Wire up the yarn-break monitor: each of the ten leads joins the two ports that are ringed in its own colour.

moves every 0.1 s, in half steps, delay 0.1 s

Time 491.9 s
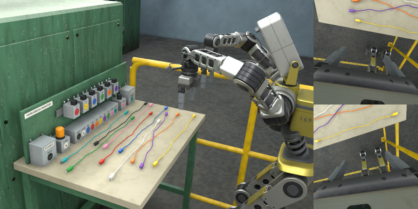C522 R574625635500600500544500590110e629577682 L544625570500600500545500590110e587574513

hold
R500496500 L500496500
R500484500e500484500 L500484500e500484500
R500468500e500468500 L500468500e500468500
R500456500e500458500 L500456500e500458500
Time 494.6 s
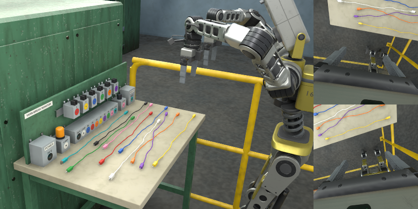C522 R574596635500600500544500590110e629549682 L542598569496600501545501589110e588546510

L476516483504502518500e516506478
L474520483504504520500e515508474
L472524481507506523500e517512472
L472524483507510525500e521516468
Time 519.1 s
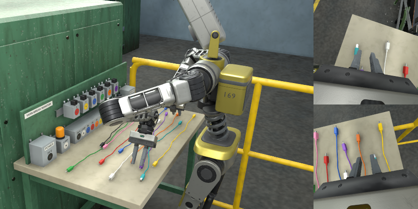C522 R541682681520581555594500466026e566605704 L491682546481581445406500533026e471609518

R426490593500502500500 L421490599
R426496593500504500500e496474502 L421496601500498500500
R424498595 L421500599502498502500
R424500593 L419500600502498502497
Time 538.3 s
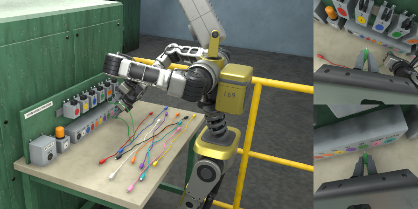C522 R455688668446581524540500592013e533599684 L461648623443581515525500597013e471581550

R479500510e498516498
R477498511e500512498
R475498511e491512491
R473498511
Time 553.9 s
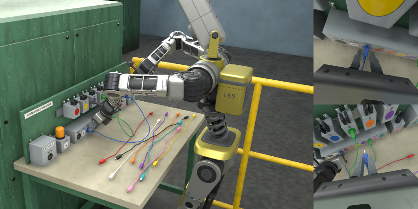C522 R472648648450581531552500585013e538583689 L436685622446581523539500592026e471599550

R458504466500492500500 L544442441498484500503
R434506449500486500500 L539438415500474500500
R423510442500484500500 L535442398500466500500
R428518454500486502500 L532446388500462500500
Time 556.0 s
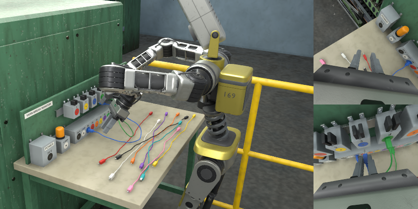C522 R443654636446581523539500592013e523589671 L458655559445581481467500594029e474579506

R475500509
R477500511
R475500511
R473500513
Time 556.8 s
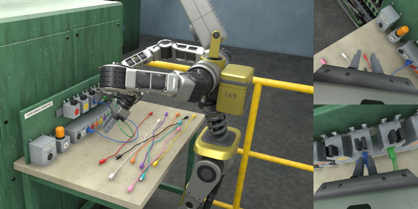C522 R438654638448582523539499592013e521591668 L459654559444581481467500594029e474580506

R502500500
R504500500
hold
hold
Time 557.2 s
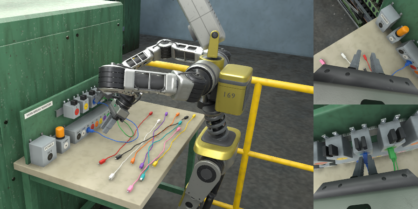C522 R438654638446581523539500592013e522590669 L458655559445581481467500594029e474580506

R502498500500500500513
hold
hold
hold
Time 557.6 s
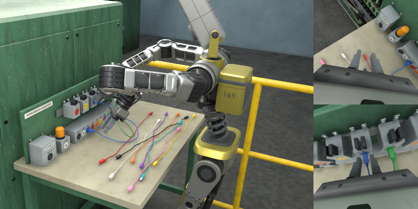C522 R438654638446581523539500592026e522590670 L458655559445581481467500594029e474579506

R504498498 L500504500500496500500
R515488492 L498510504500486500500
R534478494500504500500 L499522510500472500500
R557472508500516500500 L498544514500456500500
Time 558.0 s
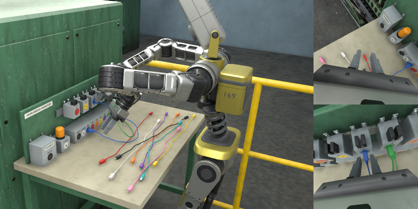C522 R442652637446581523540500592026e523588671 L458657560447581475457500590029e472581510

R574476532500532500503 L498568516500448500500
R583488561500548500500 L498580516500448500500e482552576
R588502583500560498500 L500584514500454500500
R589506593500566498500 L499578512500464500500
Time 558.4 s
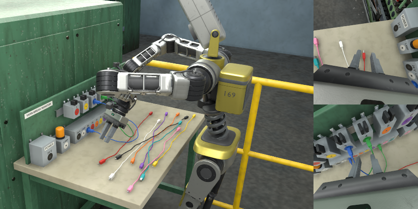C522 R459648648456581539567501575029e529584679 L457673563460581457427500568029e468592526

R591514593500566498500 L501566508500474500500
R589524591502566500500 L501548506502480502500
R586542589502564500500 L501536506502486500500
R582560581500558498500 L498518502500494500500
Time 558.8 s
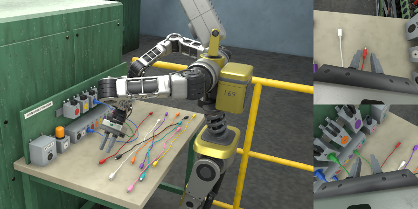C522 R478654667478581555594501535029e536586688 L458685564468581451417500555029e469601531

R575572576500554498500
R568578569500550500500 L500500500
R564578565502546500500
R561574558500542498500
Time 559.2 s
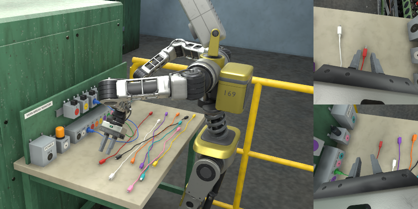C522 R493670683500581559600500499029e543596693 L458685564468581451416500555029e469601532

R554564554500540500500
R548554549500536500500
R543544542500530500500
R534534532500524500500
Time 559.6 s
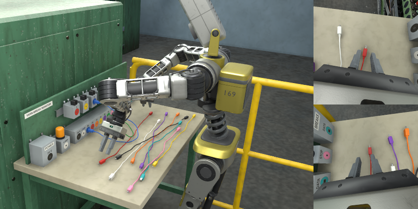C522 R504682693516581556596500472029e548602696 L458685564468581451416500555029e469601532

R525524523500518500500
R511512511
hold
hold
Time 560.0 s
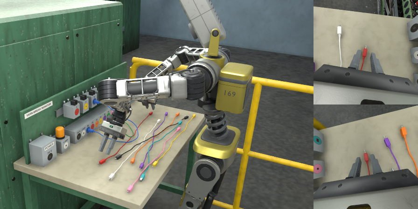C522 R507685696521581555593500464029e549604696 L458685564468581451416500555029e469601532

hold
R501514506500500500500 L498514496
R501528512500502500500 L493528491500498500500
R503536512 L493538489
R501536508500502500500 L495538492500498500500
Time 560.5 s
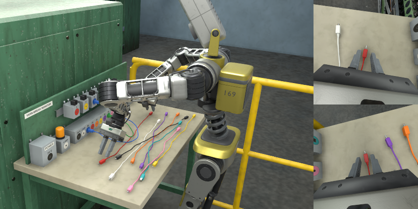C522 R507690698521581555593500463029e549606696 L456690563468581450416500554029e469604532

R500526504 L500528496
R500514502500500500471 L498512498500500500471
L500504500
hold
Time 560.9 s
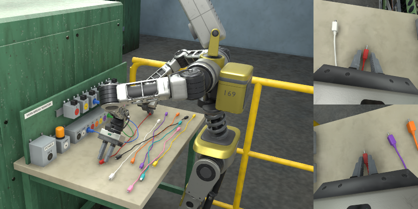C522 R507694699522581555593500463013e549608695 L456694562468581450416500554013e470606533

hold
R500498500 L502498500
R506484497 L506486499
R513464492 L510468497
R536446482 L527448491
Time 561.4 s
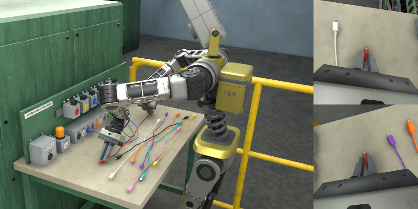C522 R508692698522581555593500463013e550606696 L457692562468581450416500554013e469604531

R561438471 L546436483
R584444462 L571440472
R598454455 L583450467500500500500
R587460446500494500500 L568448476500512500500
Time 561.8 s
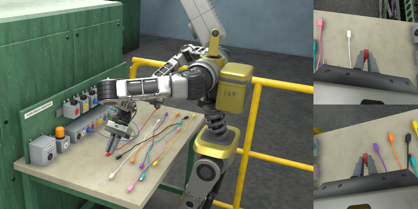C522 R522680691521581555593501463013e561600703 L469680558468581451416500554013e469598525

R559460437500484498500 L542444493498524500500
R496464426500466498500 L504450514498534500500
R437470419502452498500 L471460527500538498500
R406476414502446500500e398488451 L455468533500540498500
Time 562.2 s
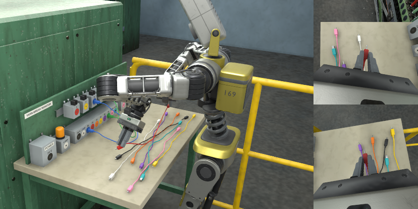C522 R528671677511581557598500481013e555599700 L475669558459581458428500569013e468591523

R401478410500444500500e405486446 L454470535500542500500
R404478412498442500500 L458472537500542502500
R405480410498442500500 L458474537500542500500
R403480410500442500500 L456476535500542500500
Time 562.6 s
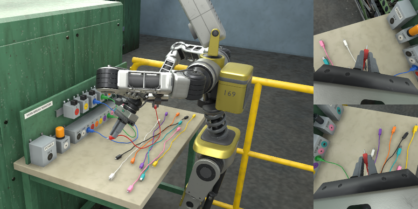C522 R508667658487581557597500522013e537596688 L465662566448581472452500588013e469584521

R403480410500442498500 L456474535500542500500
R402478412500442498500 L456474535500542500500
R404478412502442498500 L456474537500542500500e507472477
R403478410502442498500 L456476535502542500500e509474477
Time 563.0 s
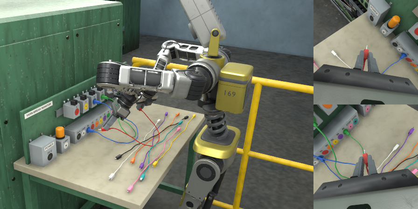C522 R487662639465581547579498561013e526592675 L456657573442581489482500598013e470579517

R403482410502444498500 L458478535502542500500
R406496418502446498500 L458480535500542500500
R412516429504452498500 L458482535500542500500
R431552461504468500500 L456486539500542500500
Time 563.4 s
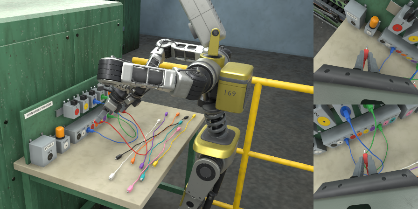C522 R466660620451581532548495587013e519590663 L446652581442581508513500599013e472575512

R451580491504486500500 L456492541500538500500
R463594514504496498500 L463500544500528500500
R466590524 L471508547500518500500
R466576540502500500500 L479512545500510500500
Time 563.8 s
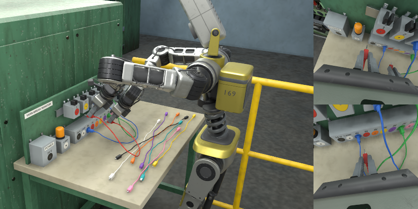C522 R456676618449581530539491592013e517601657 L438651590446581521537500593013e471575515

R464560552 L484514540
R463540546500502500500 L487512532
R467524528 L491510525
R481510512 L495506513
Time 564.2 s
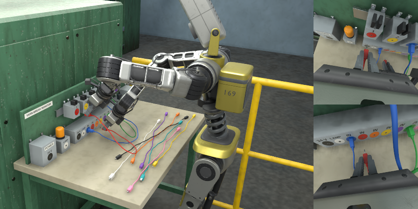C522 R448687627449580530539490591013e518607656 L434654598446581523539500592013e470577522

L498502504
R500500502
hold
R498500502 L498500500e502508498
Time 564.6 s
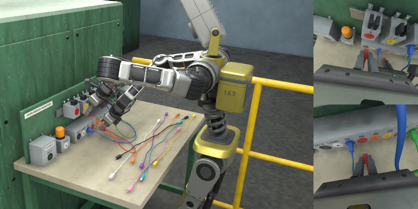C522 R446688628449580530539490591013e518607656 L434655599446581523539500592013e470577522

R491500505 L490498503
R481498508500500498500 L481498508500500498500
R471496509 L471498513
R469500511 L467502514
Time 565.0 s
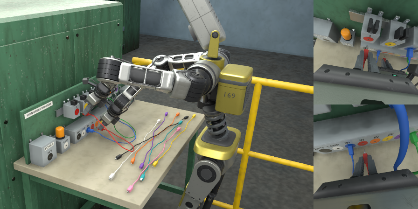C522 R442688630450581531539490591013e518608655 L430654601447582523539500592013e470579524

R471502513 L471500513
R477500511 L477500511
R479498508 L479500508
R475498511 L475500511
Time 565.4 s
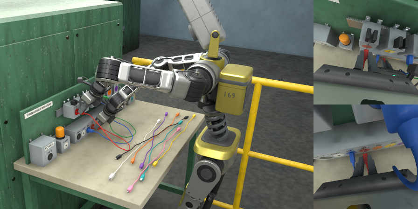C522 R438688632450581530539490591013e517610652 L425654603447582523539500592013e469580527

R471500513 L473500511500498500500
R471500513 L473500511
R471500513 L475502511
R479500510 L477502509
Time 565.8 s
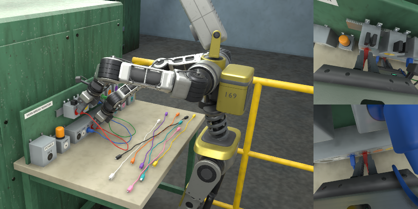C522 R436688632451582530539490591013e517611649 L424654603448583521538500592013e469580529

R491500505 L488502503
R502500500 L500502498
R504500500 L502502498
hold
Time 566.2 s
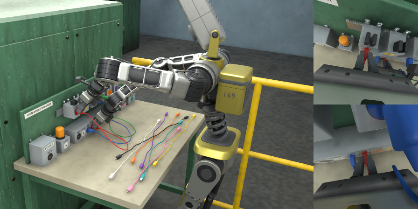C522 R436688632450581530539490592013e517610651 L424654603447582522539500592013e469580527

hold
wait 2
R504498500500500500510 L502500500500500500513
hold
hold
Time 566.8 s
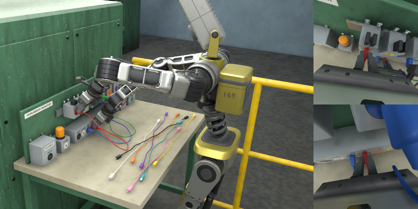C522 R436688632449581530539490592023e517610652 L424654603447582523539500592025e469580527

L500500500
R506496495 L506494497
R519484490 L519482492
R531472470 L531472470500500502500
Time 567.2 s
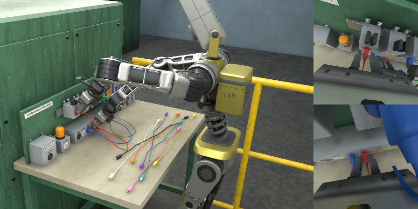C522 R438687632449581530539490592023e517608653 L425654603447582523539500592026e469579526

R540464443 L534470440
R541462413498500502505 L528480410500500502503e522482411
R537458395496500502500 L520496393500498502500e529504396
R538442405494502503500 L525512401500494500500e529528402
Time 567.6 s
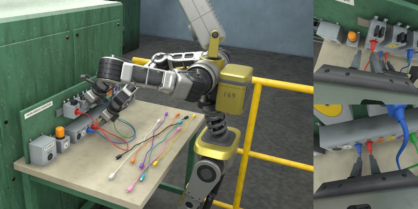C522 R446679618448580529539492592028e515603650 L432648588446581523539500592029e474576508

R545416431494502503500 L540520425500488500500
R559410469494508503500 L549522452500484500500
R577426507494522503500 L551522472500484500500
R591458540496536500500 L550522480500484500500
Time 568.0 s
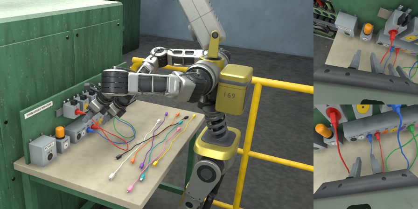C522 R457662606448580528543497590028e515593653 L440652574444581518530500595029e477581497

R598494570496548500500 L549524485500484500500
R600518585498554500500 L547524489498482498500
R603528591500554500500 L547526491498478498500
R603530591500556500500 L545528493500472500500
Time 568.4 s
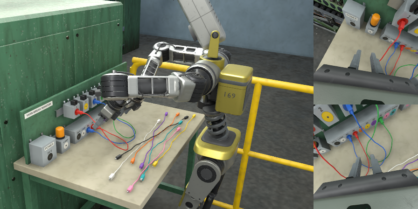C522 R478661620459581542571500570028e519593664 L451657571442581510518500598029e475585500

R605530591500556500500 L544532495500466500500
R605530591500556498500e532510555 L542536499500462500500
R606530589500556498500e534496555 L538540502500456500500
R605530589500556500500e538490556 L535542504500452500500
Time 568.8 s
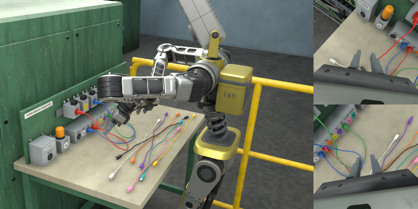C522 R500667639478581554593500537028e526595676 L460665570441581495492500600029e470591512

R605530589500554500500e549504561 L533544506500448500500e485534584
R604528587500554498500 L531544509500444500500e491536582
R604526587500554498500 L528542513500442500500
R602528585502554498500 L528546513500442500500
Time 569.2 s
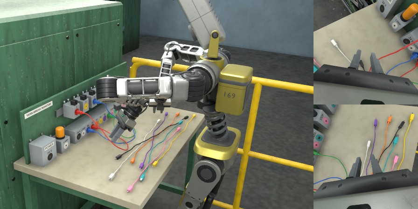C522 R522673657501581558600501498028e539597690 L467674572448581473454500589029e468600529

R600528581502552498500 L528546513500442500500
R595526578500550500500e609516560 L528542513502448500500
R589526573500548500500e610510550 L523534511502458500500e508530533
R580526564500542500500 L515522508500472500500e505512526
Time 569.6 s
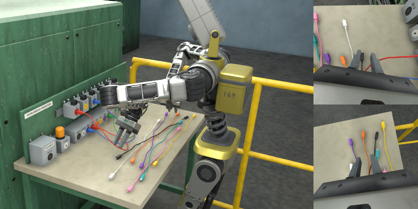C522 R543679675523581554592500461028e561600703 L473683574463581455422500563029e470610538

R567526555500536500500
R555524544500528500500
R542520534500522500500 L500500498500500500500
R525514521500514500500 L500500500
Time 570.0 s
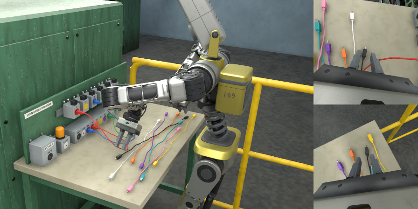C522 R557684686535581546579500439028e577600707 L474685575467581451417500556029e471610540

R509506511
hold
R500500500
hold
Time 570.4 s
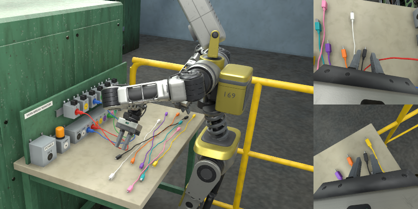C522 R559685688537581545577500436028e578600707 L474685575467581451417500556029e471610540

R500508502 L498508496
R503520506e506520497 L497522492500498500500
R505532509e508530495 L497534490
R505538509e504526496 L497538492502498500500
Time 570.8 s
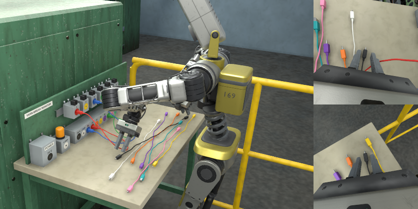C522 R559689689538581545577500436028e579603707 L473689574468581451416500555029e471613540

R503532508500500500500 L495532494502498500500
R500518504 L498520496
R498508500500500500472 L500510500500500500471
hold
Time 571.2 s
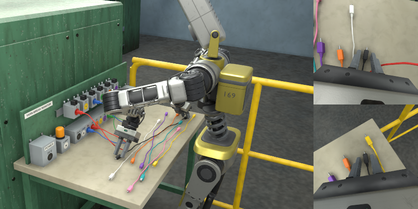C522 R560694690538581545577500436022e579605706 L473694573468581451416500554023e472615540

hold
hold
R500492500 L502490500
R500478498 L504474500
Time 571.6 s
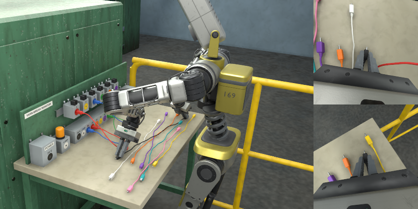C522 R560694690538581545577500436013e579605706 L473694573468581451416500554013e472614540

R500458498 L516452496
R500436500 L533432486e487456491
R495424494500496500500 L542426475498504500500e485442490
R482424486500490500500 L536434464498514500500e488440485
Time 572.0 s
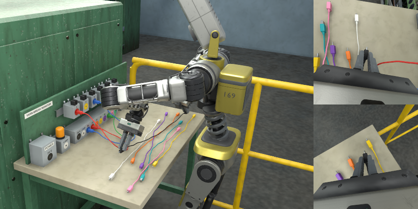C522 R559681690537581545577500437013e584600708 L479681570467581452417499556013e469606538

R458438466502478498500 L512456462498522500500e491450475
R431460441502464498500 L479482474498526498500
R413478423500456498500 L456498485500528498500
R406484418500454500500e367504461 L448504488500528500500
